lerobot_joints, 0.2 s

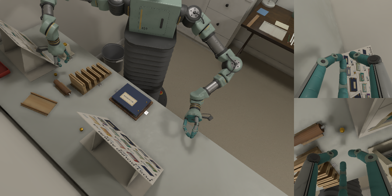R joints 69 98 -82 118 -121 93 -8, 288 -517 97, 0 0 -100, -100 -2 0, 31, tips 0 -24 147, 20 12 146, -20 12 147. L joints 56 54 -94 98 117 53 121, 643 283 90, 98 -17 -8, 11 16 98, 12, tips 0 27 147, 8 -4 147, -5 -3 145. Torso joints 361. Base. Camera 1060 -15 968, -57 4 -82, -10 99 12
{"right_j1.pos": 69.5, "right_j2.pos": 98.0, "right_j3.pos": -82.3, "right_j4.pos": 117.9, "right_j5.pos": -121.3, "right_j6.pos": 92.7, "right_j7.pos": -8.4, "right_grip.pos": 22, "right_thumb_x.pos": 0.0, "right_thumb_y.pos": -24.0, "right_thumb_z.pos": 147.0, "right_index_x.pos": 20.3, "right_index_y.pos": 11.6, "right_index_z.pos": 146.3, "right_middle_x.pos": -20.1, "right_middle_y.pos": 11.8, "right_middle_z.pos": 146.7, "left_j1.pos": 55.7, "left_j2.pos": 54.2, "left_j3.pos": -93.6, "left_j4.pos": 98.0, "left_j5.pos": 116.8, "left_j6.pos": 52.6, "left_j7.pos": 120.7, "left_grip.pos": 8, "left_thumb_x.pos": 0.0, "left_thumb_y.pos": 26.6, "left_thumb_z.pos": 146.5, "left_index_x.pos": 8.4, "left_index_y.pos": -4.4, "left_index_z.pos": 147.1, "left_middle_x.pos": -5.3, "left_middle_y.pos": -2.6, "left_middle_z.pos": 144.9, "t1.pos": 361.4, "forward.pos": 0.0, "left.pos": 0.0, "turn_left.pos": 0.0}

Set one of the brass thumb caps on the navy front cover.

{"right_j1.pos": 72.2, "right_j2.pos": 97.2, "right_j3.pos": -83.9, "right_j4.pos": 117.6, "right_j5.pos": -121.9, "right_j6.pos": 94.4, "right_j7.pos": -21.7, "right_grip.pos": 22, "right_thumb_x.pos": 0.0, "right_thumb_y.pos": -24.7, "right_thumb_z.pos": 146.3, "right_index_x.pos": 19.7, "right_index_y.pos": 12.3, "right_index_z.pos": 145.8, "right_middle_x.pos": -19.7, "right_middle_y.pos": 12.3, "right_middle_z.pos": 146.5, "left_j1.pos": 55.7, "left_j2.pos": 54.2, "left_j3.pos": -93.6, "left_j4.pos": 98.0, "left_j5.pos": 116.8, "left_j6.pos": 52.6, "left_j7.pos": 120.8, "left_grip.pos": 7, "left_thumb_x.pos": 0.0, "left_thumb_y.pos": 26.5, "left_thumb_z.pos": 146.5, "left_index_x.pos": 6.8, "left_index_y.pos": -4.4, "left_index_z.pos": 146.6, "left_middle_x.pos": -4.0, "left_middle_y.pos": -2.4, "left_middle_z.pos": 144.4, "t1.pos": 361.4, "forward.pos": 0.1, "left.pos": 0.0, "turn_left.pos": 0.0}
